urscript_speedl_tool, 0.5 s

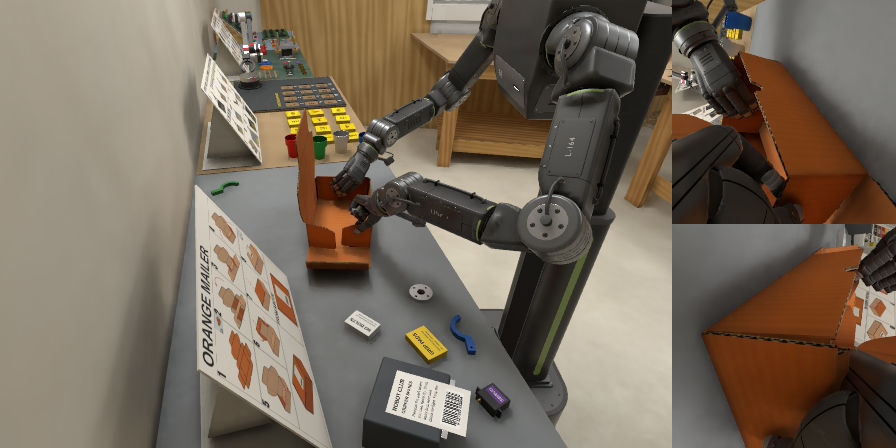R 7 629 1081, -69 72 11, -10 6 -99, 9, tips 12 31 103, 16 52 105, 3 52 104, -10 50 102, -23 50 92. L 46 606 855, -55 84 -5, 6 -1 -100, 0, tips 13 -35 102, 14 -45 103, 5 -37 54, -8 -34 48, -18 -34 43. Base. Camera 1463, 0 57 82, 100 1 0

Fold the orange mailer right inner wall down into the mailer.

speedl(in_tool([0.000, 0.000, -0.001, 0.00, 0.00, 0.00]), a=5) # right
rq_move(254) # right
set_thumb([0.000, 0.000, 0.000]) # right
set_index([0.000, 0.000, 0.000]) # right
set_middle([0.000, 0.000, 0.000]) # right
set_ring([0.000, 0.000, 0.000]) # right
set_little([0.000, 0.000, 0.000]) # right
speedl(in_tool([-0.005, 0.000, 0.019, 0.00, 0.00, 0.00]), a=5) # left
rq_move(255) # left
set_thumb([0.000, 0.000, 0.000]) # left
set_index([0.000, 0.000, 0.000]) # left
set_middle([0.000, 0.000, -0.002]) # left
set_ring([0.000, 0.000, 0.000]) # left
set_little([-0.001, -0.002, 0.000]) # left
set_base([0.000, 0.000, 0.000])
